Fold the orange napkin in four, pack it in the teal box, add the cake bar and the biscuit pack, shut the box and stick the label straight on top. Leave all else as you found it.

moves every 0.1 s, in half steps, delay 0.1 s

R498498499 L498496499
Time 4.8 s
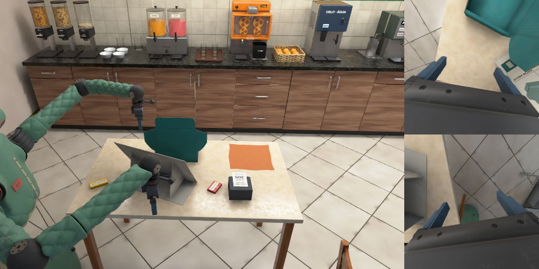C532 R447739482500600500516500401110e362703389 L403733644500600500516500401110e295697707

R498494499 L498494499
R498486499e509494510 L498486499e513492495
R498476499e509484510 L498476499e513480495
R496466498e509474510 L496466498e513470495
R496458498e509466510 L496458498e513464495
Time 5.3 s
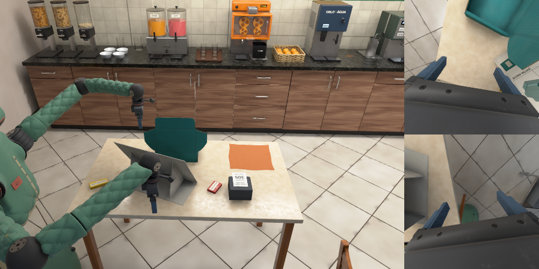C532 R447736482500600500516500401110e362700389 L403730644500600500516500401110e295694707

R498450499e510460511 L498448499e514458493
R498442499e510456513 L498442499e515454491
R498448499e510462513 L498448499e514460493
R498454499e510464511 L499454497e514464493
R498460499e510464511 L499460497e513464495
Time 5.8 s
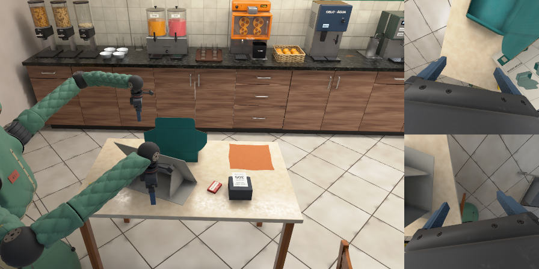C532 R447723482500600500516500401110e362689390 L403717644500600500516500401110e294683707

R498460499e510464511 L496458498e513462495
R498456499e510462511 L496454498e513460495
R496452498e510460511 L498452499e514458493
R496452498e510460511 L498452499e514458493
R498454499e510462511 L498454499e514460493
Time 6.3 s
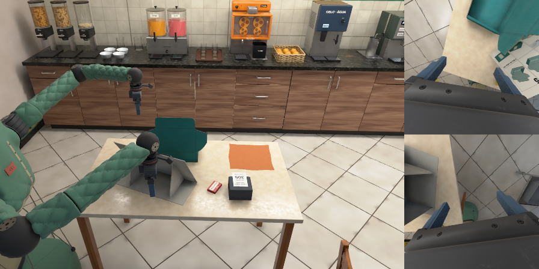C532 R447710482500600500516500401110e362675389 L403704644500600500516500401110e294669707

R498456499e510462511 L498454499e514458493
R498456499e510462511 L498456499e514460493
R498454499e510462511 L496454498e514460493
R498454499e510462513 L496454498e514460493
R496460498e510466511 L496458498e516464494
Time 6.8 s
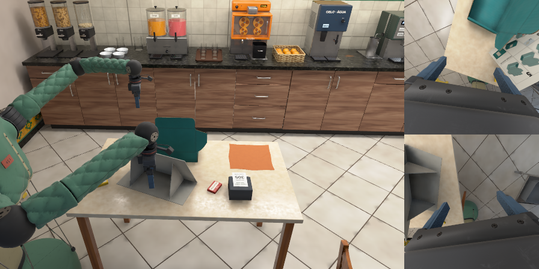C532 R447700482500600500516500401110e362666389 L403694644500600500516500401110e294660707

R496456498e510464511 L498458499e516462494
R498452499e510460513 L499454497e516458494
R498454499e511460514 L499452497e516458494
R496456498e510462511 L496454498e516458494
R496458498e510462511 L498458499e514458493
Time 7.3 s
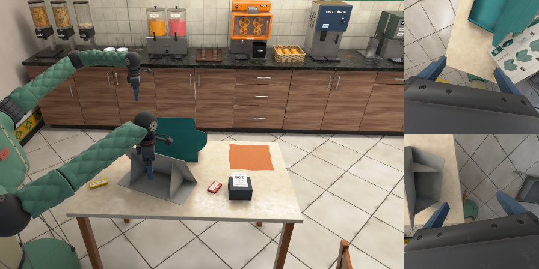C532 R447689482500600500516500401110e362655389 L403683644500600500516500401110e294649707

R498468499e510466511 L496466498e514464493
R498478499e512478512 L496476498e516476494
R498488499
hold
R498496499
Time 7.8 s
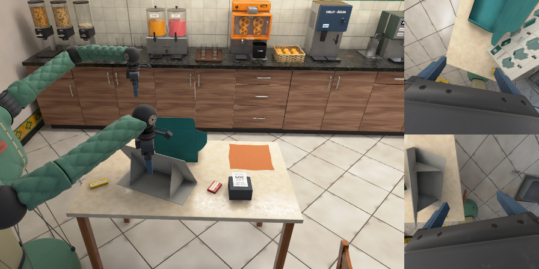C532 R447683482500600500516500401110e362647389 L403677644500600500516500401110e294641707

L498494499
hold
hold
R496492498 L496492498
R498484499e511492514 L498484499e517490492
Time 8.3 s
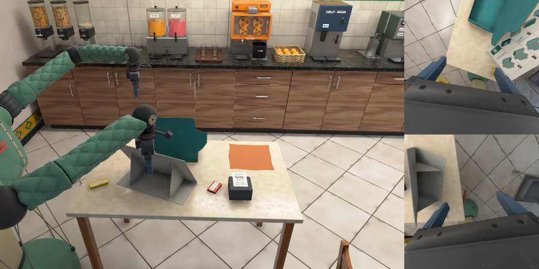C532 R447683482500600500516500401110e362647389 L403677644500600500516500401110e294641707

R498474499e511480514 L498472499e517478492
R496464498e511470514 L496462498e517466492
R496456498e511466514 L496456498e517462492
R496446498e511460514 L496446498e517458492
R498442499e511456516 L498442499e517454490
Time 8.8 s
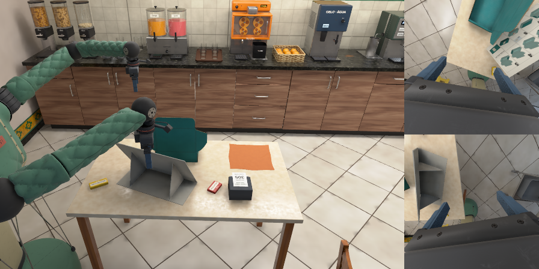C532 R447674482500600500516500401110e362640389 L403668644500600500516500401110e294634707

R498452499e511462514 L499452497e517460492
R498454499e511464514 L499454497e517460492
R498458499e511464514 L498458499e517462492
R496460498e511466514 L496458498e516464494
R496458498e511464514 L496458498e516462494
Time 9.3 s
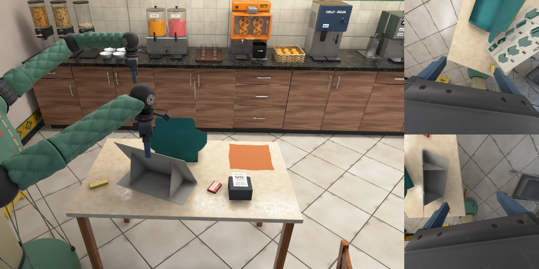C532 R447662482500600500516500401110e362628389 L403656644500600500516500401110e294622707

R496452498e511462514 L496452498e517458492
R496454498e511462514 L496454498e517460492
R496456498e511464514 L496454498e518462493
R498456499e513462515 L498454499e518460493
R498452499e513458515 L498452499e517456492
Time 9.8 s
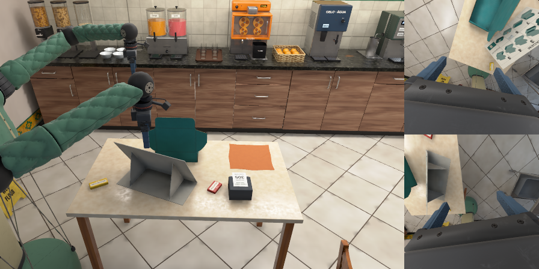C532 R447651482500600500516500401110e362617389 L403645644500600500516500401110e294612707

R498456499e511460514 L498456499e517458492
R496456498e511462514 L496456498e517460492
R496454498e513464515 L497454497e517460490
R496454498e513464515 L497454497e519460491
R496456498e513462515 L496454498e518460493
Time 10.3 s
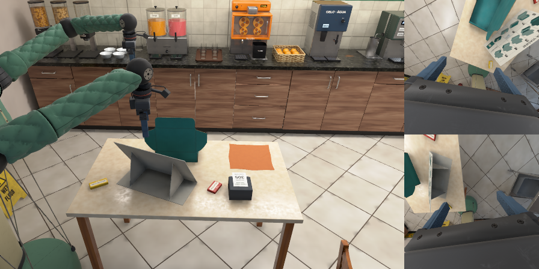C532 R447639482500600500516500401110e361605389 L403633644500600500516500401110e294600707

R498454499e513458515 L498452499e517456492
R498454499e512458516 L498452499e517456492
R496458498e513464515 L496460498e517462492
R496468498e511470514 L496468498e518466493
R496476498e513478515 L496476498e518476493
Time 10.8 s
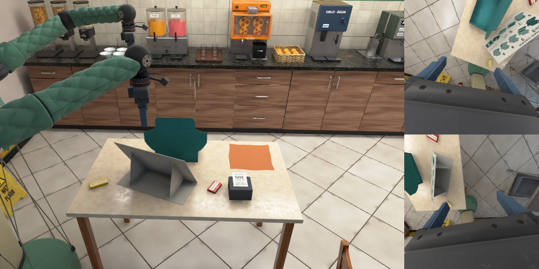C532 R447629482500600500516500401110e361594389 L403623644500600500516500401110e294588707

Le517488492
hold
hold
hold
hold
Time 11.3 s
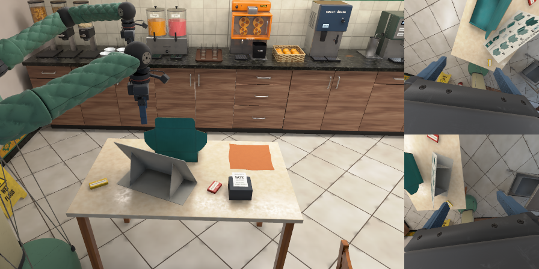C532 R447627482500600500516500401110e361591389 L403621644500600500516500401110e294585707

hold
B500502499
B500505498
R498496499 B499509497
B498513495
B498517493
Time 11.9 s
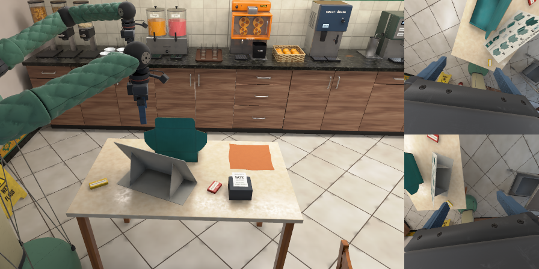C532 R446627482500600500515500401110e360591390 L403621644500600500515500401110e294585709

B498522492
B498526491
B498529489
B497532488
B497535487
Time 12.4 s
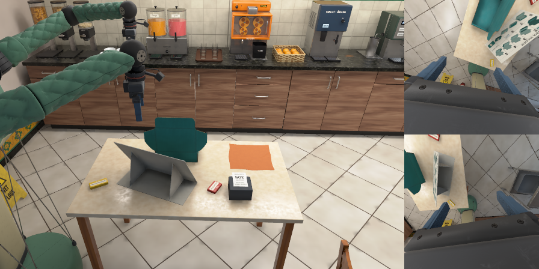C532 R442627487500600500512500401110e353591398 L404621651500600500512500401110e297585719

B497539485
B497542484
R497496503 B496546483
B496548482
B496551480
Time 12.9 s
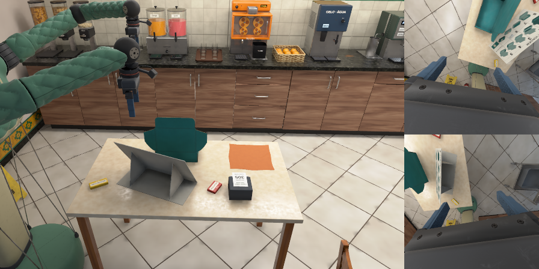C532 R435627496500600500507500400110e341591412 L406621661500600500507500400110e303585735

B496552480
B496556479
B495557479
B495558478
B495559478
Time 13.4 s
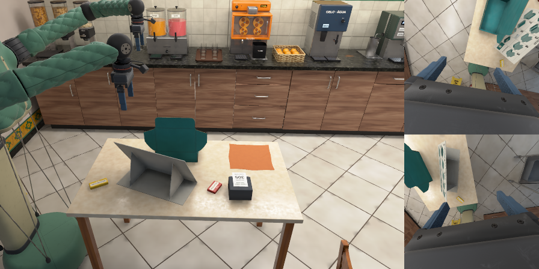C532 R425627510500600500498500400110e322591436 L410621678500600500498500400110e315585761

B496561477
B496560477
B495561477
B495563477
B495563476
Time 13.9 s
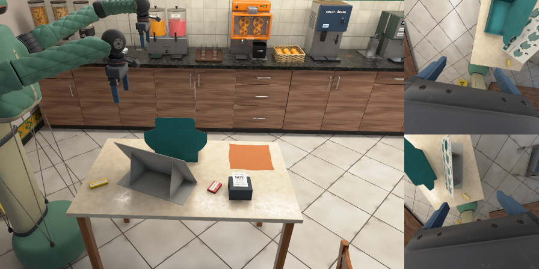C532 R416627524500600500491500400110e310591455 L415621692500600500491500400110e325585780

B496560477
B496561477
B495560478
B495558479
B496557478
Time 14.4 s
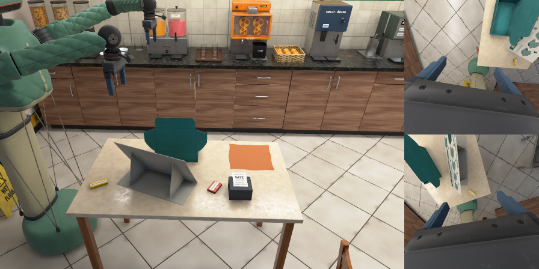C532 R409627540500600500482500402110e297591481 L422621708500600500482500402110e340585804

B496556478
B496553480
B496552481
B496549482
B496546482
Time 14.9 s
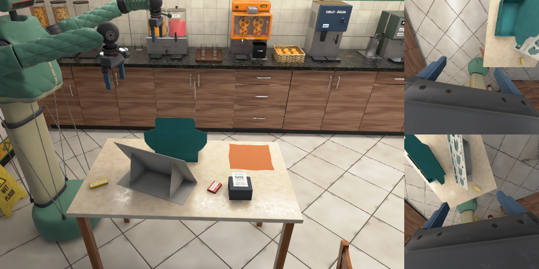C532 R403627555500600500474500403110e287591505 L429621721500600500474500403110e354585823

B496543483
B497540485
B497538486
B497534487
B497531488
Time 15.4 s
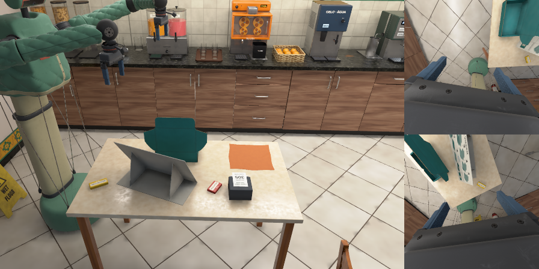C532 R399627567500600500469500405110e280591524 L435621731500600500469500405110e367584837

B498526490
B498523492
B498520493
B499515494
B499511495
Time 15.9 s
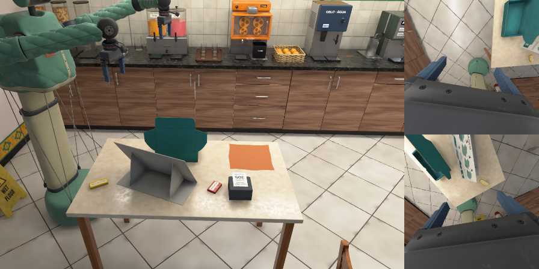C532 R397627575500600500465500406110e277591535 L439621737500600500465500406110e375584846

B499507497
hold
B500503497
B501508490
B501515482
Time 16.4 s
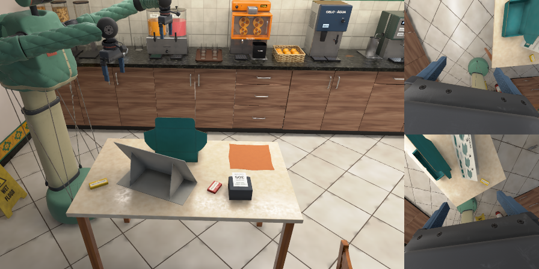C532 R396627576500600500464500407110e275591538 L440621738500600500464500407110e377584847

B502521475
B502527469
B503533462
B503538456
B504543448
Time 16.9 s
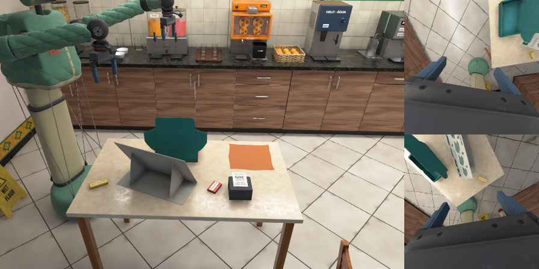C532 R386627571500600500455500411110e263591546 L446621728500600500455500411110e394585843

B505547444
B505550441
B505553437
B506556433
B506556434
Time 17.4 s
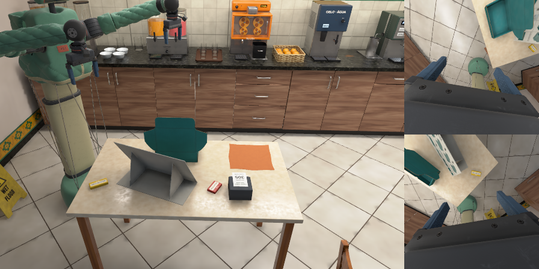C532 R363627563500600500437500422110e237591566 L454621704500600500437500422110e429585828

B507559431
B507558431
B506557432
B506555434
B506552438
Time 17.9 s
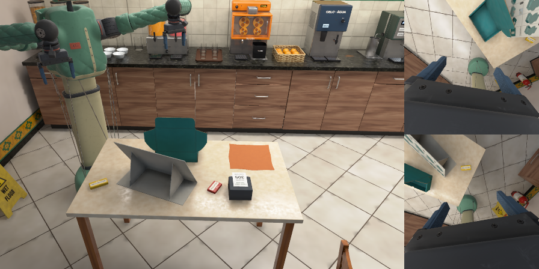C532 R335627562500600500419500441110e213591596 L459621675500600500419500441110e465585801

B505551440
B505548443
B504544448
B503538456
B503532462
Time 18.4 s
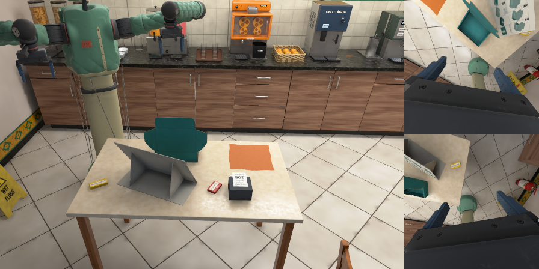C532 R311627566500600500409500459110e199591625 L456621650500600500409500459110e489584772

B503528467
B502522473
B501516481
B500508490
hold
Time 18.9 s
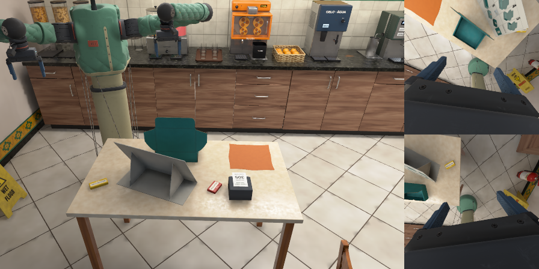C532 R299627570500600500405500470110e194591642 L453621637500600500405500470110e499584755

hold
hold
hold
hold
hold
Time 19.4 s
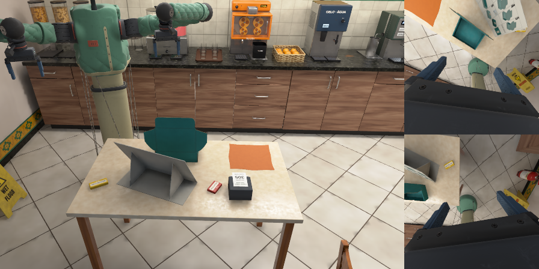C532 R297627571500600500404500471110e194591643 L452621637500600500404500471110e500585754

B500502500
B501505499
B502509498
B503513497
B503517496
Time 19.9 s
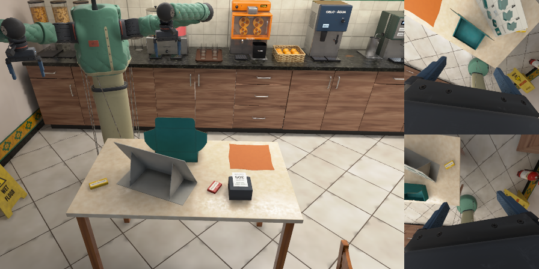C532 R299627571500600500404500471110e195591643 L453621637500600500404500471110e502585754

B504520495
B505524495
B506528494
B507533493
B507536492
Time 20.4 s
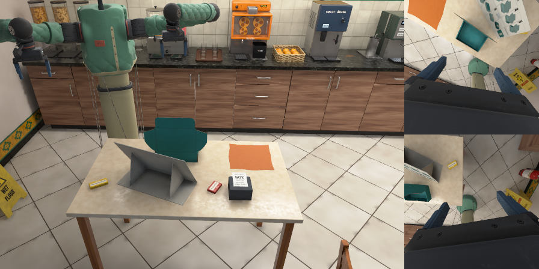C532 R307627572500600500404500473110e205591646 L462621635500600500404500472110e513585751

B508539491
B509542491
B509545491
B509548490
B510549489
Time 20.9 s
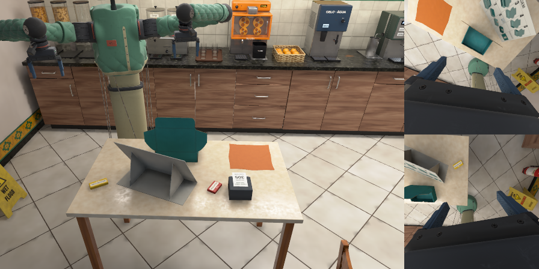C532 R321627575500600500403500476110e222591652 L479621632500600500403500476110e533585747

B511553488
B512555488
B512556488
B512557487
B512560486
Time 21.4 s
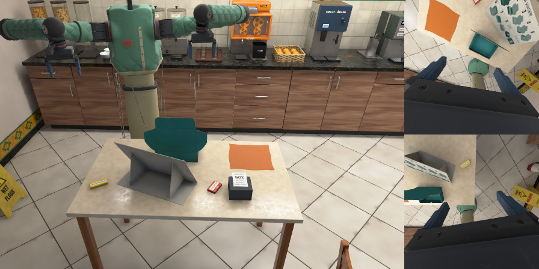C532 R341627577500600500402500480110e244591658 L501621627500600500402500480110e560585739

B512560487
B513562487
B513561487
B513562486
B513562486
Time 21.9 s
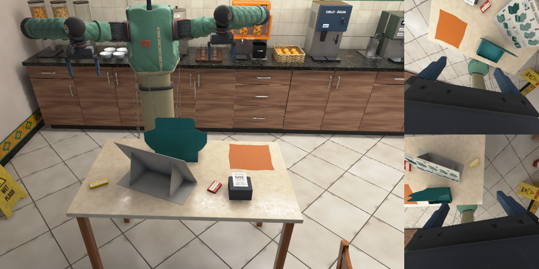C532 R363627579500600500401500485110e271591665 L525621621500600500401500485110e590585730

B513562486
B513560487
B512559487
B512558487
B512558487
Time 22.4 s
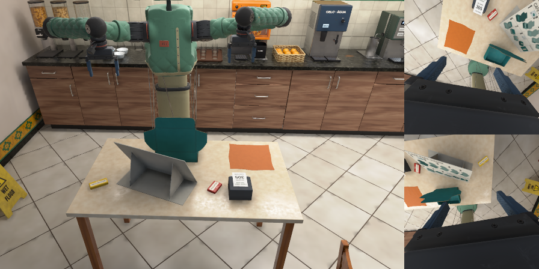C532 R386627579500600500401500490110e298591670 L550621613500600500401500490110e619585718

B511555488
B511554489
B511551489
B511550489
B510548489
